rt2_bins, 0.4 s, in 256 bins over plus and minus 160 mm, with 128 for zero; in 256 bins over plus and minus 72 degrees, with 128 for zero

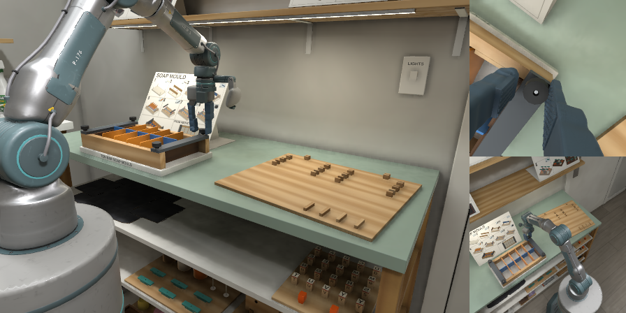R 606 -118 100, 0 0 -100, 6 -100 0, 35. Base. Camera -398 -600 359, 89 34 -30, 35 -94 1

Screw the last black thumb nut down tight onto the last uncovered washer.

0 130 128 128 128 128 139 147 128 128 128
